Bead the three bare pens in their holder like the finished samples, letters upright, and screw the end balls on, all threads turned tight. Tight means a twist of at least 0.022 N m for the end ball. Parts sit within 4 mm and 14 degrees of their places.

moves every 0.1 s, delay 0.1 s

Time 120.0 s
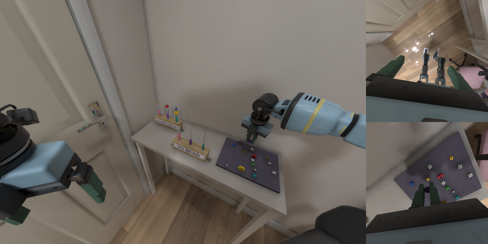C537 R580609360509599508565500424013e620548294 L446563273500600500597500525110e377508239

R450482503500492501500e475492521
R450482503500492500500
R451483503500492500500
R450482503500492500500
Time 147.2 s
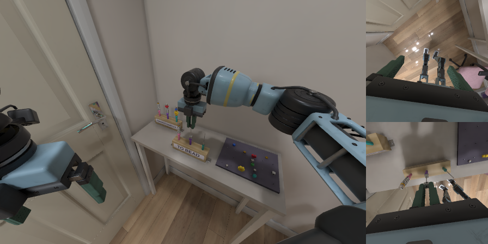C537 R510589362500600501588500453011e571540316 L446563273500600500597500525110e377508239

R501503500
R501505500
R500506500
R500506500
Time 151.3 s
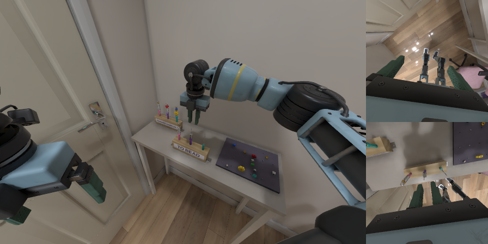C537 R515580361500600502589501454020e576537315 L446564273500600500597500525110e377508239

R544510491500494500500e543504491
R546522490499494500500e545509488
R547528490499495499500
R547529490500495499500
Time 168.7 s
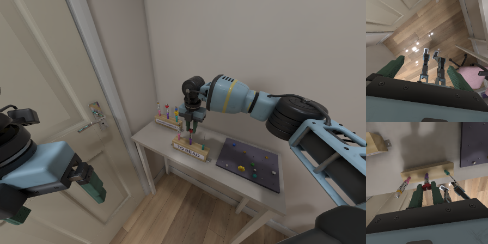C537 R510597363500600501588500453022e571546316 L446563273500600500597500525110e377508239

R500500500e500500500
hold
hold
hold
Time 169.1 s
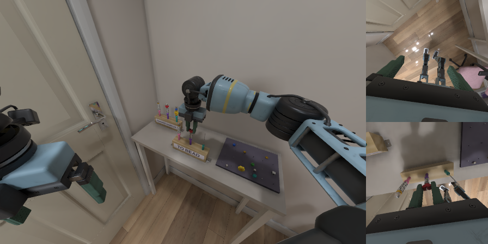C537 R510597363500600501588500453022e571546316 L446563273500600500597500525110e377508239

hold
hold
R500500500500500500510
R500500500500500500508
hold
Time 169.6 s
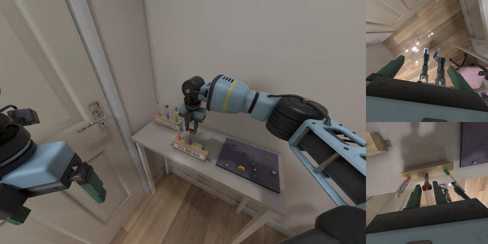C537 R510597363500600501588500453030e571546316 L446563273500600500597500525110e377508239

hold
R500497500
R500487500
R500476500
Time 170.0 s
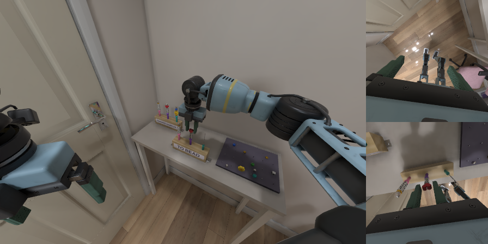C537 R511595363500600501588500453030e571545316 L446563273500600500597500525110e377508239

R502467499
R508465497
R520472492
R531486487
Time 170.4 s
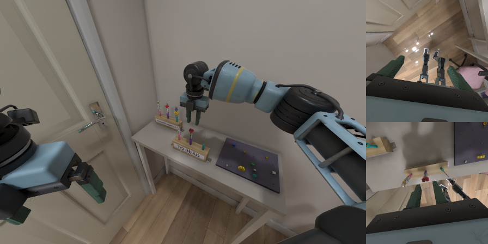C537 R514581362500600501588501453030e575539315 L446563273500600500597500525110e377508239

R540505484
R545520482500501499500
R546528481
R545529481
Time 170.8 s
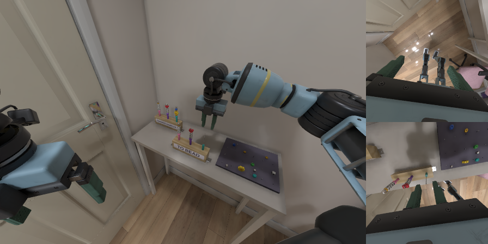C537 R533587354501600502588500452030e595543310 L446564273500600500597500525110e377508239

R545529481
R546529480499501500500
R545529481
R544529481
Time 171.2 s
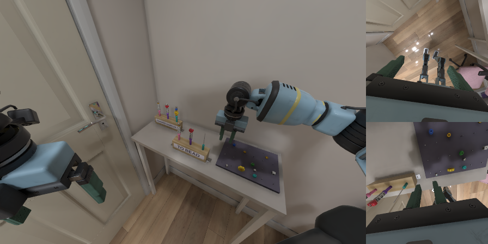C537 R552600345501600501587500451030e614549299 L446563273500600500597500525110e377508239

R545529481e535506469
R545528481500501500500e533504467
R545528481e530504466
R542528482e526503468
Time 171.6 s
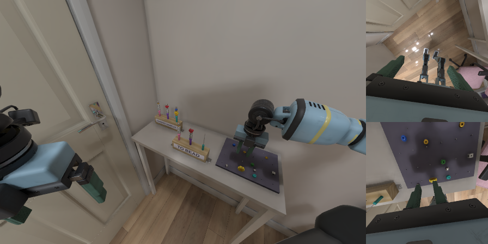C537 R571613337501600501587500451030e628552285 L446564273500600500597500525110e377508239

R536524485
R526520489500501500500
R516518494
R507516497
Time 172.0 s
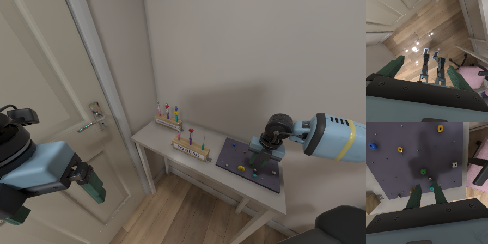C537 R583622332501600501587500450030e634552276 L446563273500600500597500525110e377508239

R502509499
hold
R500500500
hold
R500502500500500500494
R500508500
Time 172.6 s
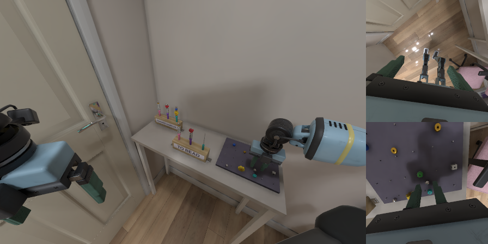C537 R584624331501600501587500450030e634553276 L446563273500600500597500525110e377508239

R500514500
R500515500500500500496
R500513500
R500507500
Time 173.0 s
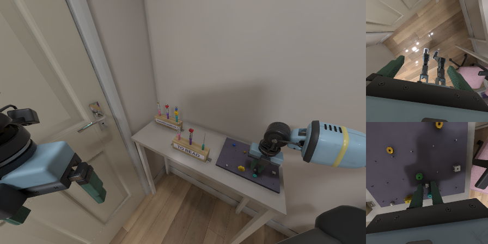C537 R584630331501600501587500450020e634554277 L446563273500600500597500525110e377508239

hold
hold
R500500500500500500496
hold
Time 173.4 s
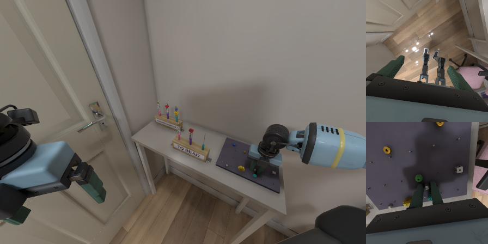C537 R584631331501600501587500450016e634554277 L446563273500600500597500525110e377508239

R500500500500500500496
hold
R500500500500500500497
hold
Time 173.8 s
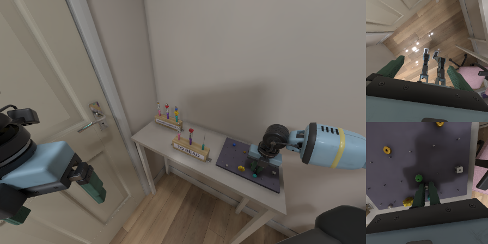C537 R584631331501600501587500450012e634554277 L446563273500600500597500525110e377508239

hold
R500493500500500500497
R499483501
R494474503500497500500
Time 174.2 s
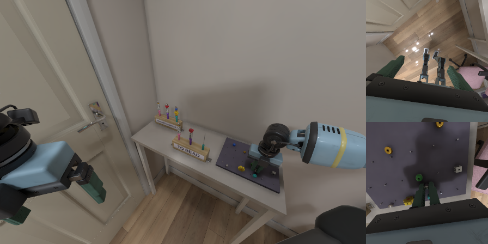C537 R584627332501600501587500450011e634553276 L446563273500600500597500525110e377508239

R486470506500494500500
R475470510500488500500
R463472515499482500500
R457473518499479500500e474493534
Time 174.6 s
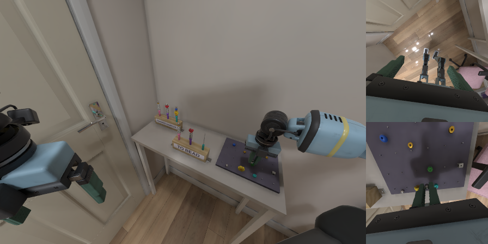C537 R574615336500600501594500465011e629552283 L446563273500600500597500525110e377508239

R456472519500478500500e469492535
R457471519500478500500e467493533
R456473518500479500500e467492530
R456474518500479500500
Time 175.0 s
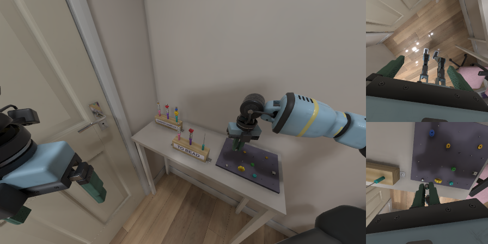C537 R555603344501600500600499497011e616549298 L446564273500600500597500525110e377508239

R456472519500479500500
R456471519500479500500
R457472518501479500500
R456473518501479500500
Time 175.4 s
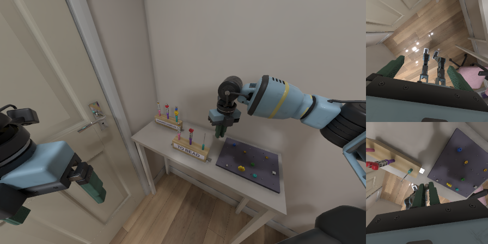C537 R536590352501600501596499529011e598544308 L446563273500600500597500525110e377508239

R456473518500479500500
R458476518500476500500
R461481517501473500500
R468498514501480500500
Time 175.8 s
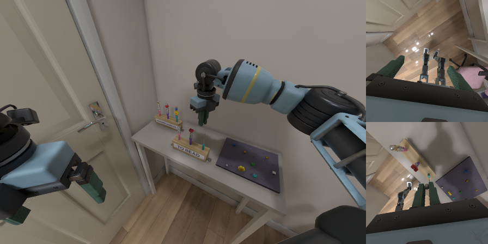C537 R518580360501600501580499560011e578539315 L446563273500600500597500525110e377508239

R474516511
R484525507
R494523503
R499514501
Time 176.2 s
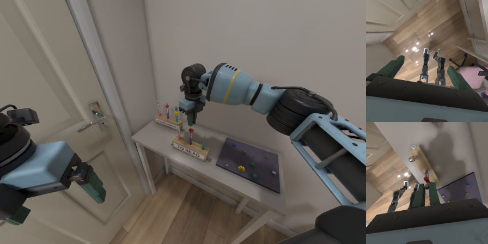C537 R510588363501600501575498566011e570542316 L446563273500600500597500525110e377508239

hold
hold
hold
R500501500
R500503500
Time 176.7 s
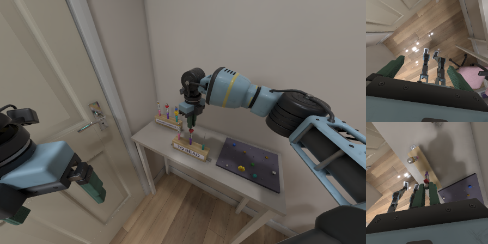C537 R510589363501600501575498566011e570543316 L446563273500600500597500525110e377508239

R500504500
R500504500
R500504500
R500503500
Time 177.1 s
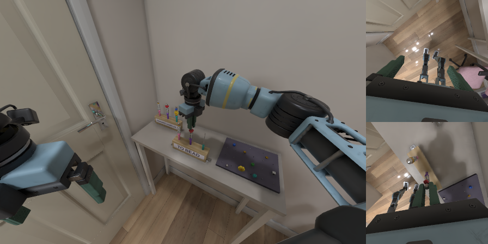C537 R510591363501600501575498566011e571544316 L446563273500600500597500525110e377508239

R500503500
R500503500
R500503500
R500500500
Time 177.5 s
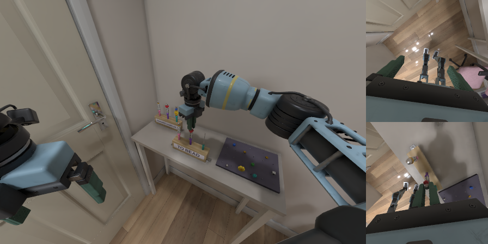C537 R510592363501600501575498566011e571544316 L446563273500600500597500525110e377508239

hold
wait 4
R500500500500522501500
R500500500500545501500
R501500500500555500500
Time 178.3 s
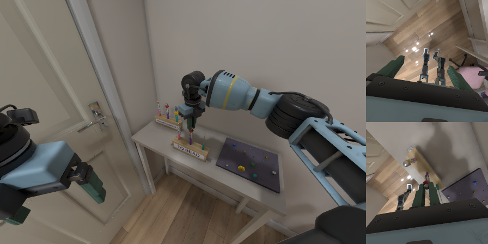C537 R510592363500600501592499539011e571545316 L446563273500600500597500525110e377508239

R500500500500556500500
R500500500500555500500
R500500500500555500500
R500500500500555501500
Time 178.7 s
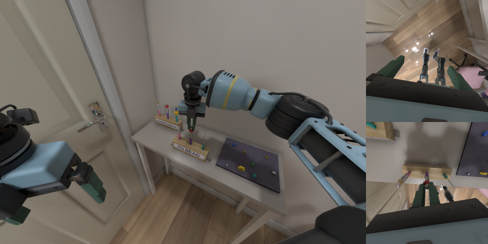C537 R510592363501600501591500459011e571545316 L446563273500600500597500525110e377508239

R500500500500555501500
R500501500500556500500
R499501500500555500500
R500500500500555500500
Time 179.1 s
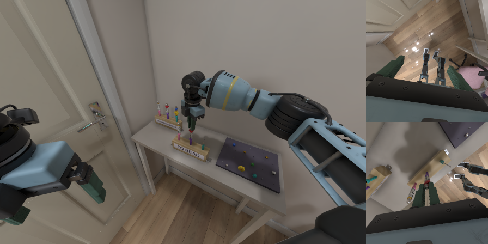C537 R510592363501600501531501405011e571545316 L446563273500600500597500525110e377508239

R500501500500555501500
R500501500500556501500
R500501500500555500500e500497500
R500501500500555500500
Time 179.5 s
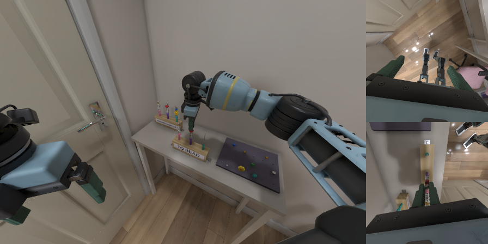C537 R510592363500600501452501412011e571545316 L446563273500600500597500525110e377508239

R500501500500555500500
R500501500500555500500
R500501500500556500500
R500501500500555500500
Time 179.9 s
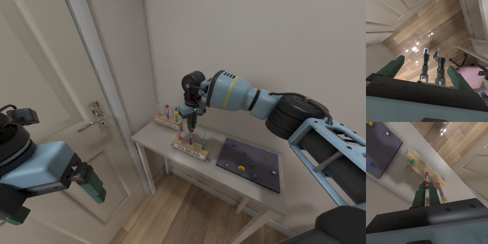C537 R510592363501600502403501476011e571545316 L446563273500600500597500525110e377508239

R500501500500555500500
R500501500500556500500
R500501500500556501500
R500501500500555501500
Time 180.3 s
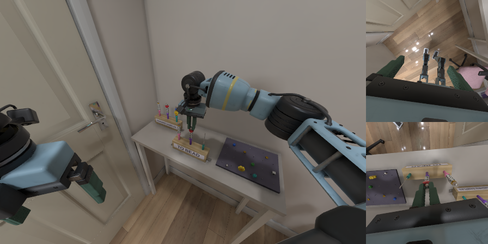C537 R510592363501600502416500555011e571546316 L446563273500600500597500525110e377508239

R500501501500555500500
R500501501499556500500
R500501500500556500500
R500501500500555500500
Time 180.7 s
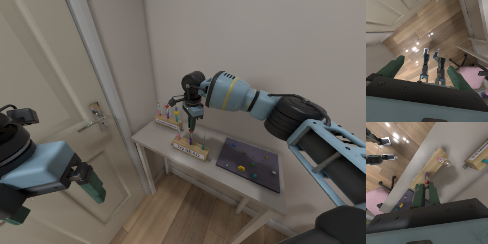C537 R510592363501600501483499599011e571546316 L446563273500600500597500525110e377508239

R500501500500551500500
R500501500500533500500
R500501500500512500500
hold
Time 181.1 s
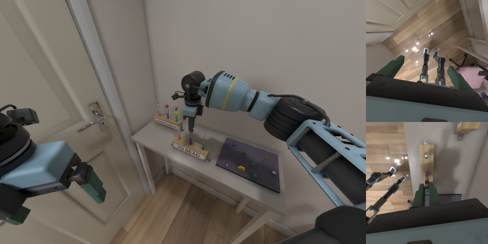C537 R510592363501600501532499595011e571547316 L446563273500600500597500525110e377508239

hold
R500501500500500500507
hold
hold
hold
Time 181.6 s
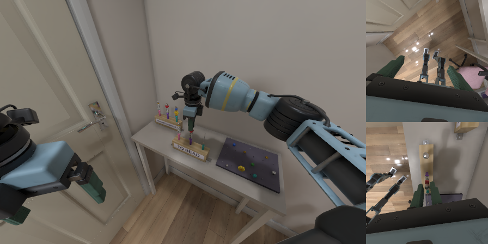C537 R510592363501600501532499595018e571547316 L446563273500600500597500525110e377508239

R500500500500487500500
R500500500500465500500
R500500500500450500500e501496500
R500500500500445500500
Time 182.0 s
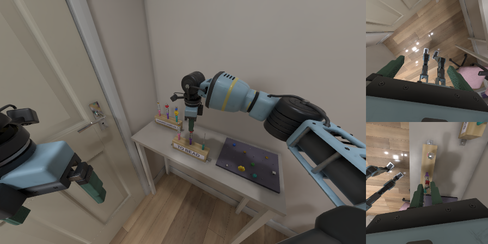C537 R510593363501600501499499600018e571546316 L446563273500600500597500525110e377508239

R500499500500444500500
R500499500500443500500
R500500501500444500500
R500500500500445500500
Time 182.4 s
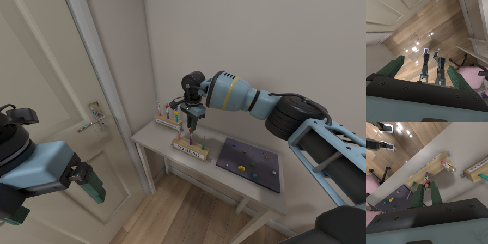C537 R510592363501600501426500567018e571546316 L446563273500600500597500525110e377508239

R500500500500444500500
R500500500500444500500
R500500500500444500500
R499500500500444500500
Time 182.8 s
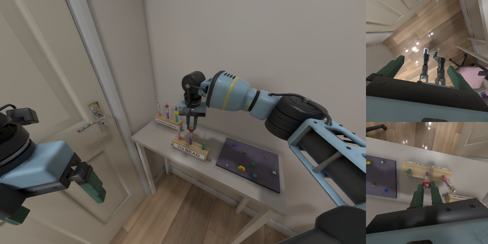C537 R511592363500600501402501480018e571546316 L446563273500600500597500525110e377508239

R500500500500444500500
R500500500500444500500
R500500500500444500500
R500500500500444500500
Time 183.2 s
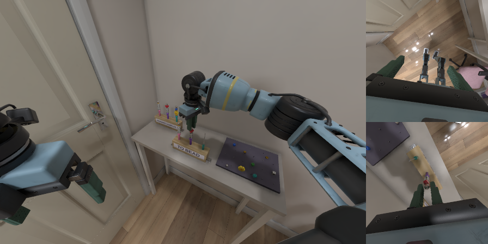C537 R510592363500600501440501420018e571546316 L446563273500600500597500525110e377508239

R500500500500444500500e500496500
R500500500500444500500
R500500500500443500500
R500501500500444500500
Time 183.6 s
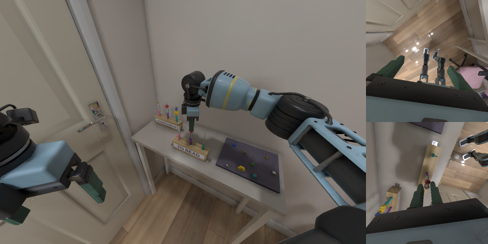C537 R510592363500600501519501402018e571545316 L446563273500600500597500525110e377508239

R500500500500445500500
R500500500500444500500
R500500500500444500500
R500500500500444500500
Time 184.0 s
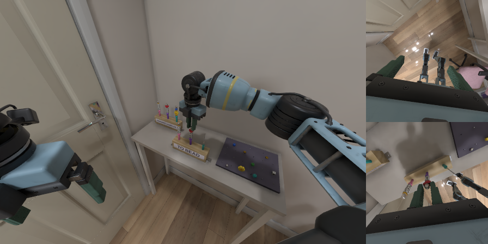C537 R510592363500600501585500448018e571545316 L446563273500600500597500525110e377508239

R501500500500444500500
R500500500500445500500
R500500500500444500500
R500500500500444500500
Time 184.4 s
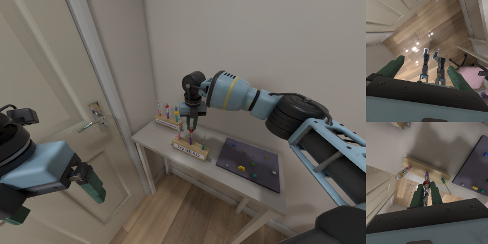C537 R510592363500600501596500528018e571545316 L446563273500600500597500525110e377508239

R500500500500457500500
R500500500501479500500
hold
hold
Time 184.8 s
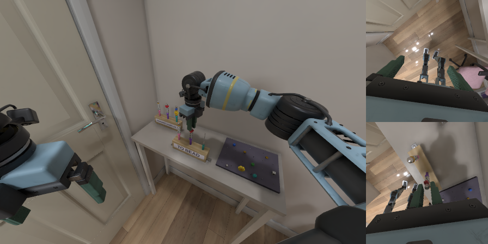C537 R510592363500600502570499571018e571545316 L446563273500600500597500525110e377508239

R500500500500500500496
hold
R500500500500500500496
hold
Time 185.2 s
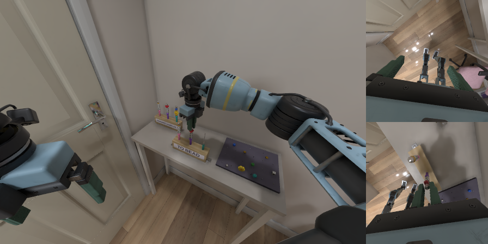C537 R510592363500600502570499571011e571545316 L446563273500600500597500525110e377508239

R500500500499500500497
hold
R500500500500504500500
R500500500500523500500
